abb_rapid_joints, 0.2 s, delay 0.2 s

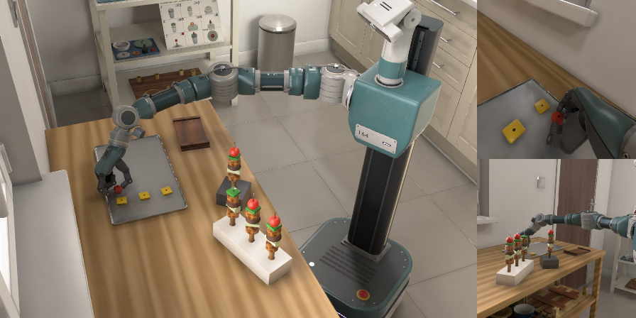R joints 89 57 -99 38 127 -52 -15, 670 -502 768, 3 35 -94, 99 -16 -2, 12, tips 17 27 106, 18 65 107, 6 44 70, -10 40 63, -21 39 56. Torso joints 495. Base. Camera 1335 469 1820, -61 -48 -63, -63 78 2
MoveAbsJ [88.8,57.0,-99.4,37.9,126.6,-52.0,-14.9], vmax, fine, tool0;
g_MoveTo 12.3;
Set_thumb [17.0,26.9,106.0];
Set_index [17.6,64.7,107.4];
Set_middle [6.5,43.9,70.1];
Set_ring [-9.5,40.4,62.6];
Set_little [-20.9,39.2,56.3];
Set_torso [494.9];
Set_base [0.0,0.0,0.0];

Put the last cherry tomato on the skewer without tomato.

MoveAbsJ [92.9,59.4,-100.6,43.9,122.7,-52.5,-9.6], vmax, fine, tool0;
g_MoveTo 8.2;
Set_thumb [17.0,29.4,105.0];
Set_index [17.7,61.0,106.2];
Set_middle [6.5,43.9,65.9];
Set_ring [-10.5,41.4,59.0];
Set_little [-20.9,40.7,53.1];
